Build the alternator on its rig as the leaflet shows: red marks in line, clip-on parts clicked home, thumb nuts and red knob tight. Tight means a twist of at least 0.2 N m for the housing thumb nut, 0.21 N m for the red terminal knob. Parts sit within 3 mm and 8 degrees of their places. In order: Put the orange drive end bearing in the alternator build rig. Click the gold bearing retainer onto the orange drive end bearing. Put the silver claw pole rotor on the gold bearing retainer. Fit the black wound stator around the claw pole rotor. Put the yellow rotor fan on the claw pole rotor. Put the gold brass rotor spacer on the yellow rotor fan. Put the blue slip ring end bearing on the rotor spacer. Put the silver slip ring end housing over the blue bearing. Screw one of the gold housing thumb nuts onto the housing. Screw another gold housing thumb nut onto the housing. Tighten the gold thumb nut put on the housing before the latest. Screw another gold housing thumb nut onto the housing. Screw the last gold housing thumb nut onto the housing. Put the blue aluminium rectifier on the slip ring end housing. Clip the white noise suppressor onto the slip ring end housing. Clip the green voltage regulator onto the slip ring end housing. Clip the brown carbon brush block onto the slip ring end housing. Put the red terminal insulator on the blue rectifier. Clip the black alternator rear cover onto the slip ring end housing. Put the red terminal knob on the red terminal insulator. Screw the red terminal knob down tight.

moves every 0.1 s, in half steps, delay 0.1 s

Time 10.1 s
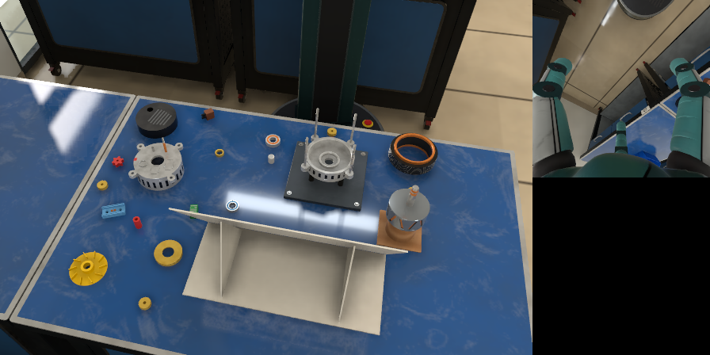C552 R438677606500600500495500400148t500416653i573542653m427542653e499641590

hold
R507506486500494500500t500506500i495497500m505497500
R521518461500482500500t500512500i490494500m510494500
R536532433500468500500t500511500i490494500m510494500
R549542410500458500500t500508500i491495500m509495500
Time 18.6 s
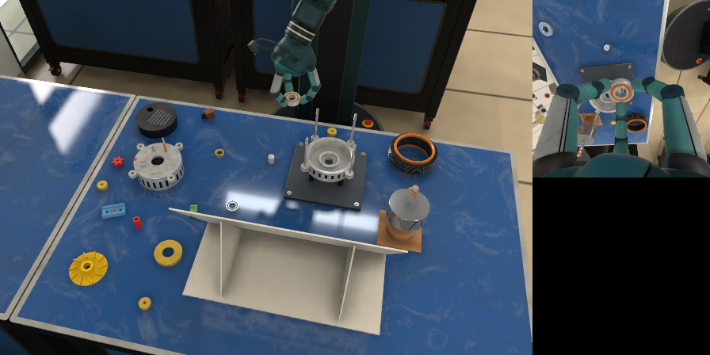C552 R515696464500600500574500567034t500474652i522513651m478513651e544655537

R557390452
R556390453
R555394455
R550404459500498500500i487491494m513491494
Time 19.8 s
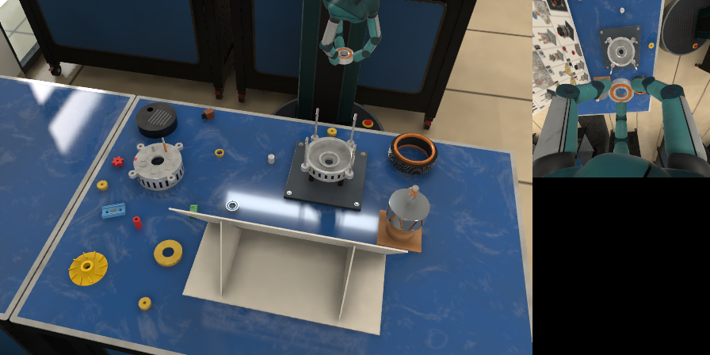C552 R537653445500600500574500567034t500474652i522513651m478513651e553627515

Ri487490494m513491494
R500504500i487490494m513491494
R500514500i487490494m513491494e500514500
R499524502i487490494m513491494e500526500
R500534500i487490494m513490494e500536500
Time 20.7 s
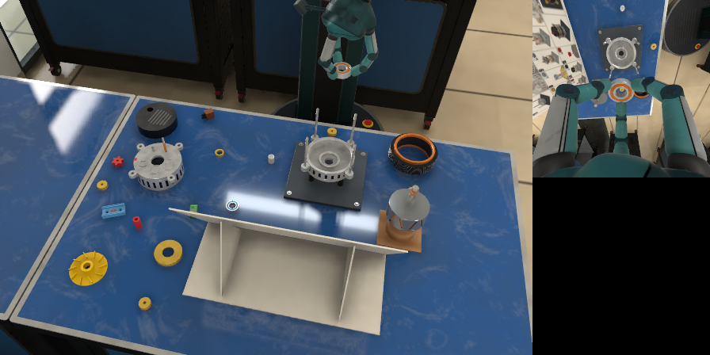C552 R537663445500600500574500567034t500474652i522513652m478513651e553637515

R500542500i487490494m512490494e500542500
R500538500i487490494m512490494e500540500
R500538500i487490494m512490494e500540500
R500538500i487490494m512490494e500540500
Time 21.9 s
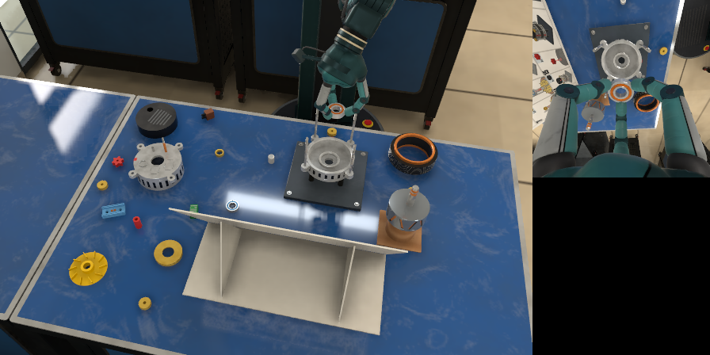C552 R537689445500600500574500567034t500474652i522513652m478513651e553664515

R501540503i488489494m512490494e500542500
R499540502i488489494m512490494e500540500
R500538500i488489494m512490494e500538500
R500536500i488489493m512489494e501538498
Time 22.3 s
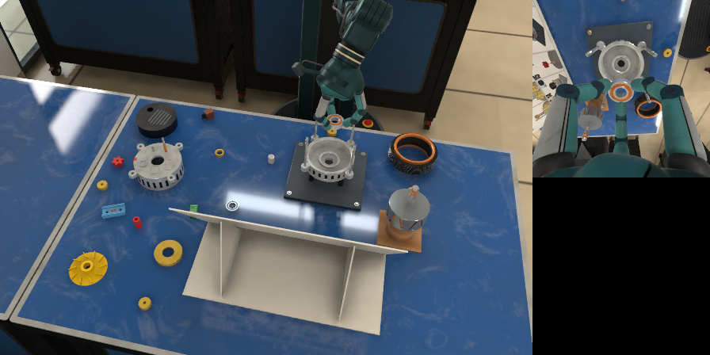C552 R537698445500600500574500567034t500474652i522513652m478513651e553672515

R500540500i488489493m512489494e500540500
R500540500i488489493m512489494e500540500
R500534500i488489494m512489494e499536497
R500524500i488489494m512489494e501530496
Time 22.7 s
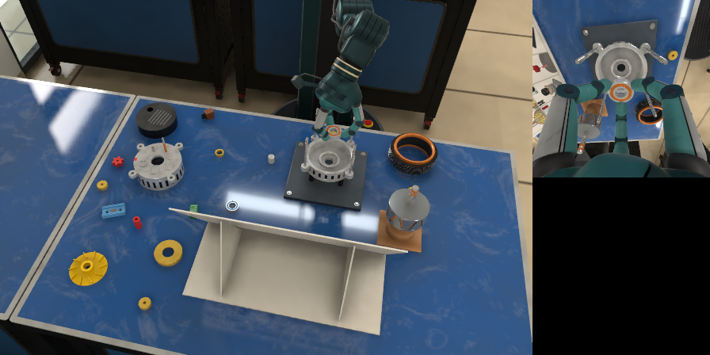C552 R537707445500600500574500567034t500474652i522513651m478513651e553681515

R500512500i488489494m512489494e499518497
Ri488489494m512489494
Ri488489494m512489494
Ri488489494m511489494
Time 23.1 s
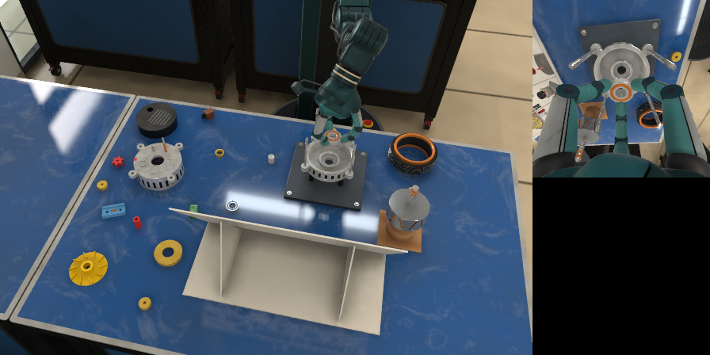C552 R537711445500600500574500567034t500474652i522513651m478513651e553685514

Rt500512495i488489494m511489494
Ri488489494m511489494
R499502502i488489494m511489494
R501506503i488489494m511489494
R501518503i488489494m511489494
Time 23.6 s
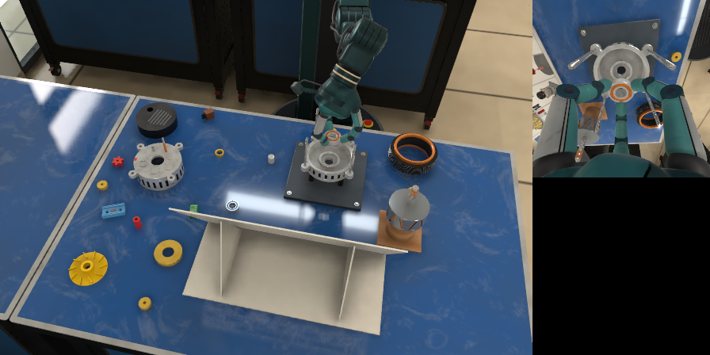C552 R537711445500600500574500567034t500474651i522513652m478513651e553685515

R499540502i488489494m511489494
R500558500i488489494m511489494
R500564500i488489494m511489494
R500554500i488489494m511489494
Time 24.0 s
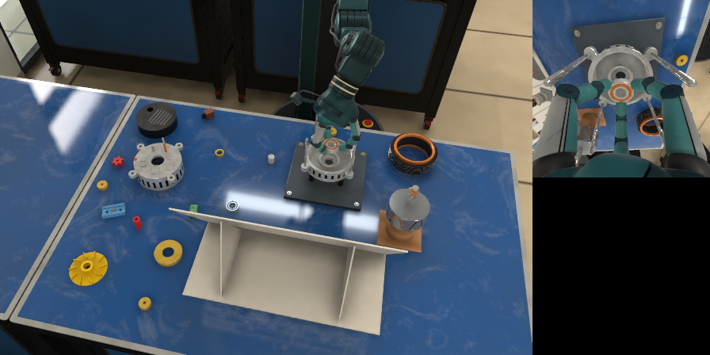C552 R537720445500600500574500567034t500474651i522513652m478513651e553689517

R500536500i488489494m511489494
R500518500i488489494m511489494
R500508500i488489494m511489494
Ri488489494m511489494
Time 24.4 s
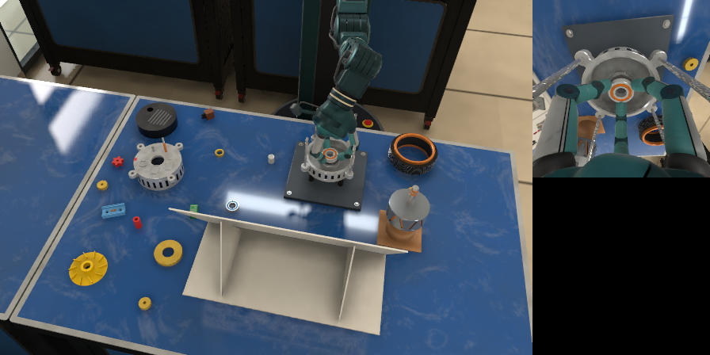C552 R537727445500600500574500567034t500474651i522513652m478513651e554693519

Ri488489494m511489494
Ri488489494m511489494
R500500500i488489494m511489494
R500504500i489489494m511489494
R500506500i489489494m511489494
R500508500i489488494m511489494
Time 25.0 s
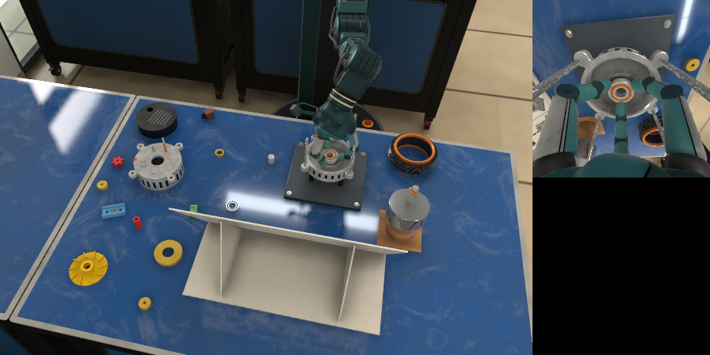C552 R537728445500600500574500567034t500474651i522513652m478513651e554693519

R500506500i489488494m511489494
Ri489488494m511489494
Ri489488494m511489494
Ri489488494m511489494
Ri489488494m511489494
Rt500507497i494493497m506494497
Rt500501500i499499500m501499500
Rt500499500i501500500m499500500
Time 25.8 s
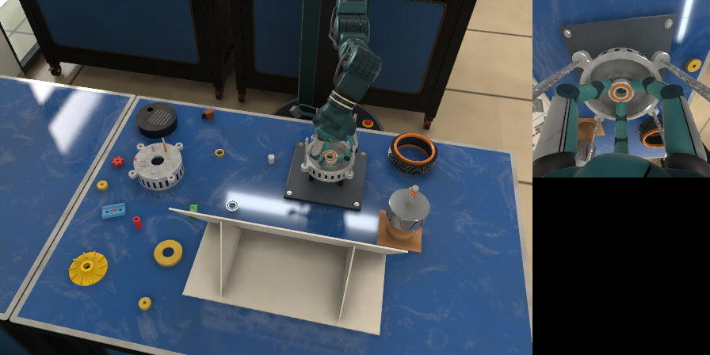C552 R537729445500600500574500567034t500474651i522513652m478513651e554693519

Rt500499500i501501500m499501500
Rt500498500i502501500m498501500
Ri502501500m498501500
hold
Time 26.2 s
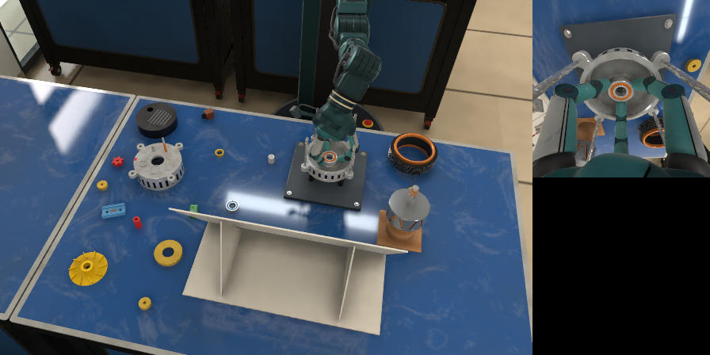C552 R537729445500600500574500567038t500472652i523513652m477513652e553693519

Rt500499500i502501500m497502500
Rt500498500i502501500
hold
Ri502501501m499501501
hold
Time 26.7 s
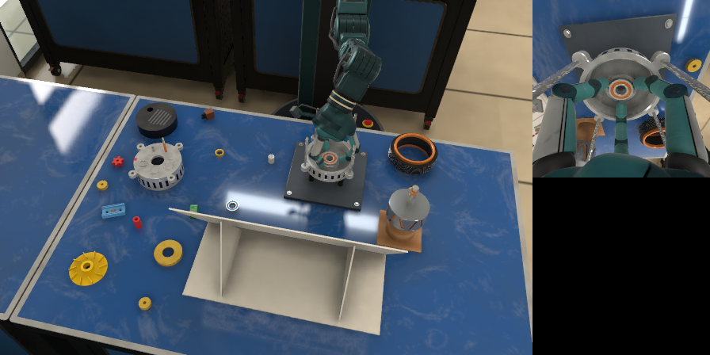C552 R537729445500600500574500567044t500470652i526515652m474515652e554693519

Rt500499500
R500488500
R500462500
R500430500
R500402500
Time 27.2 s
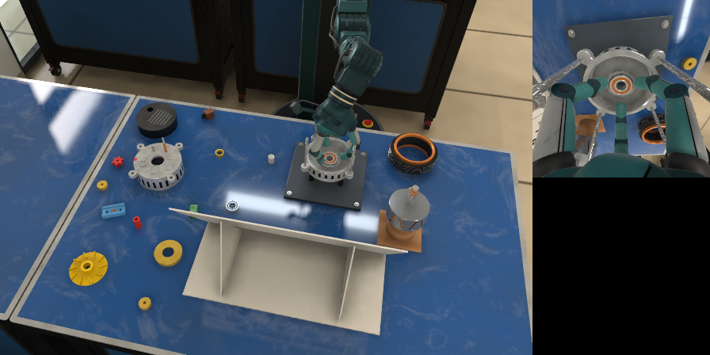C552 R537723445500600500574500567047t500468652i528516653m473516653e553692518

R500390500
R500398500
R499418502
R499442502
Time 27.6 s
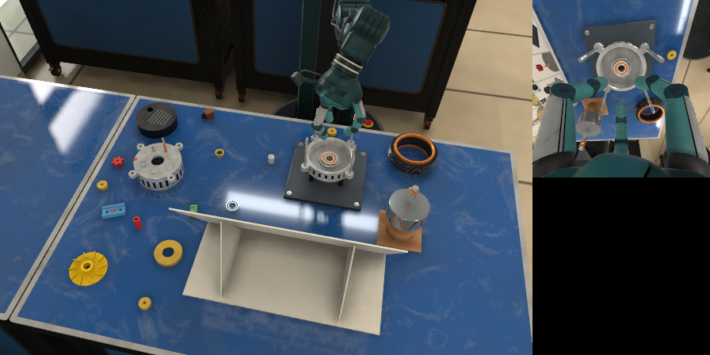C552 R537702445500600500574500567047t500468652i528516653m473516653e553682513

R500466500
hold
hold
R500500500
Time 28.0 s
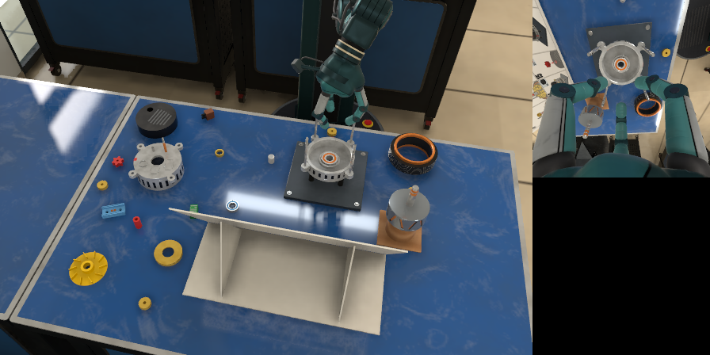C552 R537696445500600500574500567047t500468652i528516653m473516653e553676511

hold
B500500497
B500500488
B500500473
R497500501 B500500458
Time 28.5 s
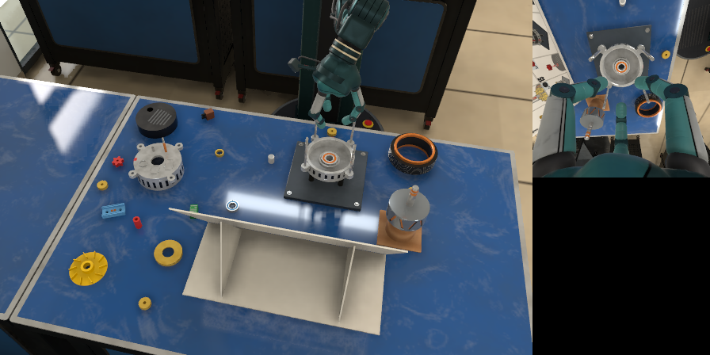C552 R535696446500600500575500567047t500468652i528516653m473516653e552676511

B500500446
R494500501 B500500436
B500500429
B500500425
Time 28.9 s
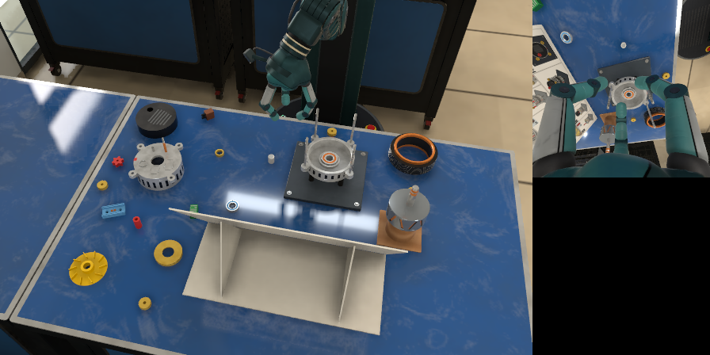C552 R505696452500600500585500552047t500468652i528516653m473516653e537676513

B500500425
R499500502500502500500 B500500427
B500500433
R500500500500500500500 B500500442
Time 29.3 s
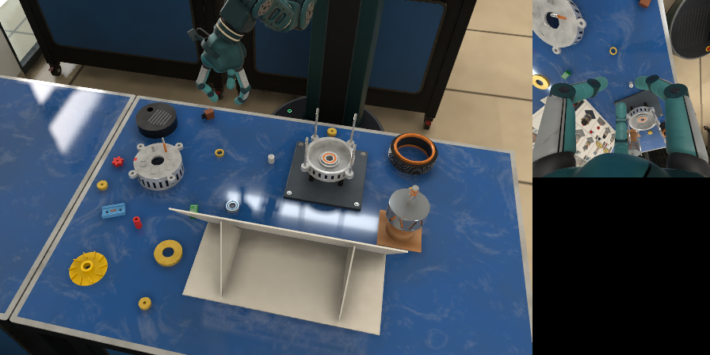C552 R472696468500600500595500532047t500468652i528516653m473516653e516676521

B500500454
R504498498 B500500467
B500500483
R504500498 B503500495
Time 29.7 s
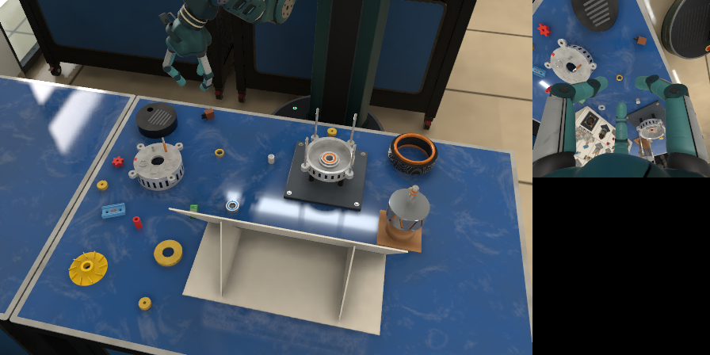C552 R456696479500600500598500521047t500468652i528516653m473516653e503676528

R504500498 B511500501
B524500501
B537500501
B548500501
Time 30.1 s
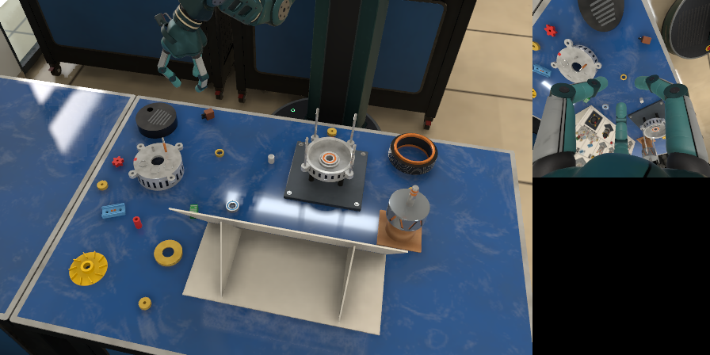C552 R453695477500600500598500520047t500468652i528516653m473516653e500676524

B556500501
B562500500
B565500500
B566500500
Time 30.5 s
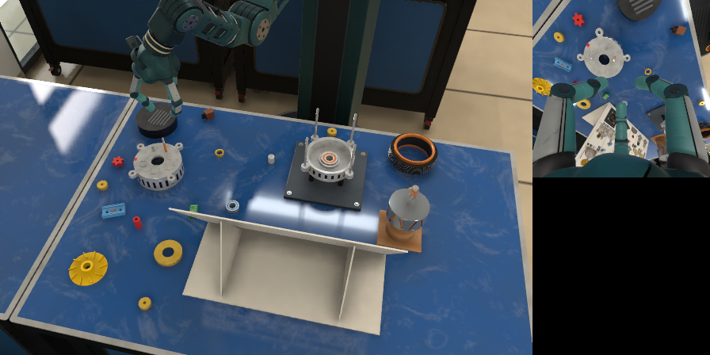C552 R438696454500600500598500520047t500468652i528516653m473516653e488676505

B563500500
R500500500 B559500501
B551500501
B542500500
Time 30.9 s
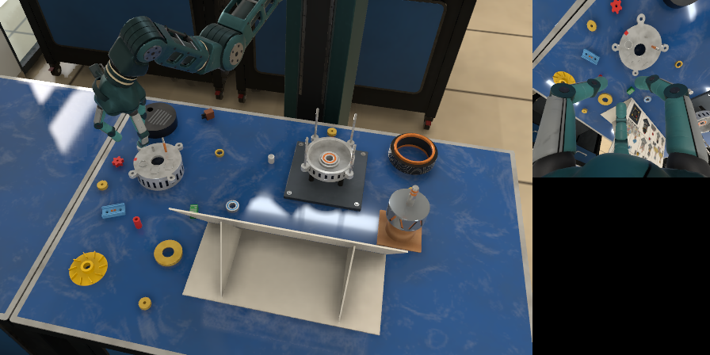C552 R424696432500600500598500520047t500468652i528516653m473516653e473676483

B531500500
B518500500
hold
hold
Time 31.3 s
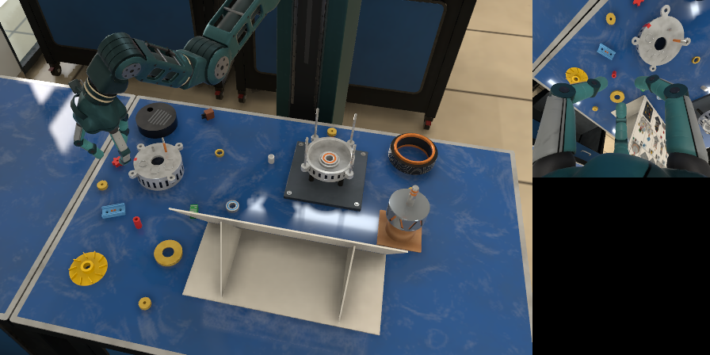C552 R417697422500600501598500520047t500468652i528516653m473516653e465676471

hold
hold
hold
hold
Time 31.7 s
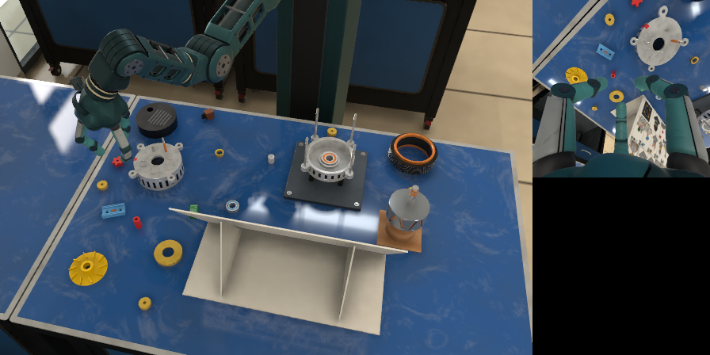C552 R418696423500600500598500520047t500468652i528516653m473516653e465676471

hold
hold
R497500493500516500500t500495501i504502500m496502500
R492504483500534500500t500490501i509505500m491505500
